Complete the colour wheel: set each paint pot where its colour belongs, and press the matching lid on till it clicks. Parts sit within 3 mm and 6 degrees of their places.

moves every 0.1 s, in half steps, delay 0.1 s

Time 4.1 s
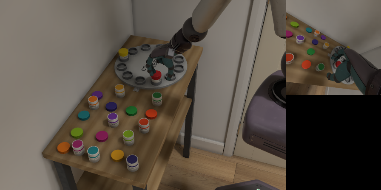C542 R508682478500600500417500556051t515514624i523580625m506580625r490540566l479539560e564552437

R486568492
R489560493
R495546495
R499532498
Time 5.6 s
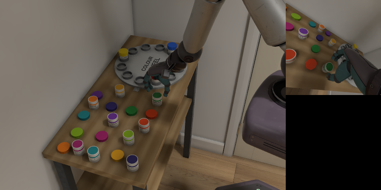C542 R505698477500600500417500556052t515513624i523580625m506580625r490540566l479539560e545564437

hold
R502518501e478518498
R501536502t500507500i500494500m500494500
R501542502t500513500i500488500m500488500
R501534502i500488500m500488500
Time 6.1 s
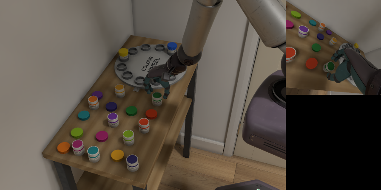C542 R505702477500600500417500556046t515516624i523577626m506577625r490540566l479539560e542566437

R504520501t501504500i500499500m500499500
Rt501507499i500498499m500498499r500500498l500501498
Rt501513497i499495498m500496498r500500497l501500497
Rm500494498l501500497
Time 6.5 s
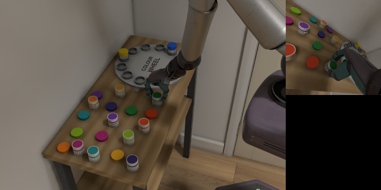C542 R505705477500600500417500556032t515524624i523572625m506571625r490540566l479539559e538570438

Rt501512497i499492498m500493498r500500497l501500497
R502494501r500500497
R501470502i500492499r500500497l500500498
R501442511r500500497l500500498
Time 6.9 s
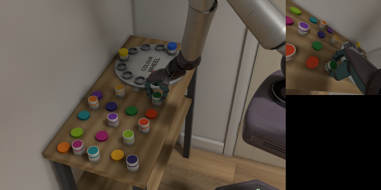C542 R505705477500600500417500556029t515526624i523570625m507570625r490540561l479539555e538570438

R499418533i499493499l500500498
R496412561r500501497l500501498
R492428591
R488452613
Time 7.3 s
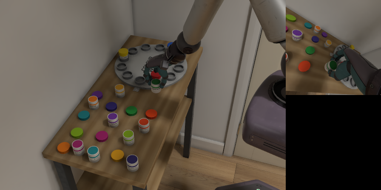C542 R504691484500600500417500556029t515525624i524570625m507570625r491540558l479540553e550561441

R489474625r499501499l500501499
R488488629
R490494630
R490498630r500501499l500501499
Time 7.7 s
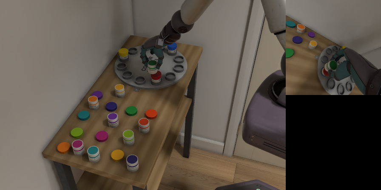C542 R502687506501600500417501555029t515525624i524570625m507570625r490541557l478541552e563561461

R488496631
R488496631
R488494629
R489496627
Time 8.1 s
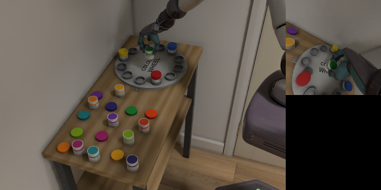C542 R499687530501600500417501556029t515525624i524570625m507570625r490542556l478542551e580574485

R487498627
R487504627
R487514625e503614551
R490528615e489616541
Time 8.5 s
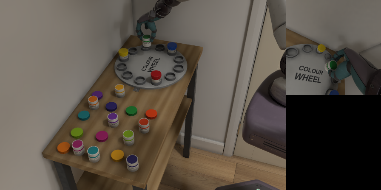C542 R496687554501600499417501556029t515525624i524570625m507570625r490542556l478542551e588592499

R494544583
R496552547
R497540518
R499522504
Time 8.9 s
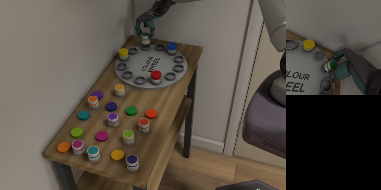C542 R495696568500600499417501556029t515525624i524570625m507570625r490542556l478542551e585610505

hold
hold
hold
hold
hold
